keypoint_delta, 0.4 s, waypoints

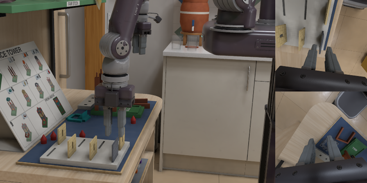R 11 259 1716, -1 100 0, 63 1 -78, 32. L -51 365 1014, 0 100 0, 98 0 -18, 24. Base. Camera 467, 1 25 97, 100 -2 0

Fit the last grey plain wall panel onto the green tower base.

R500500500500500500500500500 L500527505501501500501501500 B500500500
